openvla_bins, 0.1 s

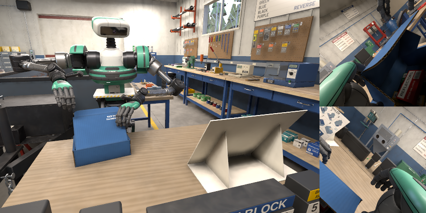R -392 3 769, 21 98 -1, 55 -12 -83, 62, tips 15 9 125, 21 86 125, 4 86 126, -13 86 122, -28 88 109. L -176 89 836, -14 96 -24, 32 28 91, 50, tips 15 -14 124, 21 -80 125, 4 -79 125, -12 -79 121, -27 -81 110. Base. Camera 1252, 0 -96 -29

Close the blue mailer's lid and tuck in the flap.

143 125 133 134 129 132 147 128 133 128 128 125 128 128 127 127 128 128 128 128 128 128 128 128 128 128 128 128 129 128 128 128 128 128 128 128 128 128 128 128 128 128 128 128 128 128 128
